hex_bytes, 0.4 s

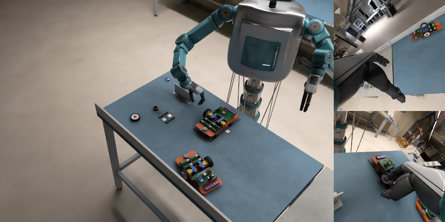R 169 1282 1419, 5 100 -3, 89 -5 -45, 27, tips 15 26 125, 24 68 125, 7 68 126. L 660 1062 1172, 0 100 0, 39 0 92, 96, tips 15 12 123, 21 -106 124, 4 -106 125. Base. Camera 1389, 0 69 72, 100 0 0

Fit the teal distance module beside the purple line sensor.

A775D479F80882543DB76800800800800800800800800800800800800800800800000800800800800800800800800800800800800
